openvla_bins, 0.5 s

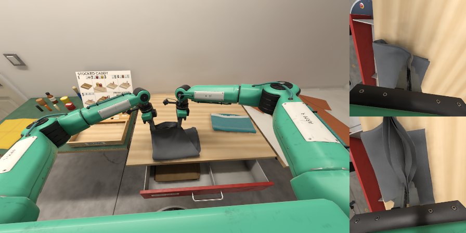R 27 52 712, -9 84 54, -7 -55 84, 6. L -128 65 698, 18 81 55, -5 -55 83, 5. Base. Camera 820, 0 -70 -72

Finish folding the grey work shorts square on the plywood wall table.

125 126 188 110 129 129 10 124 127 188 109 127 129 11 128 128 128
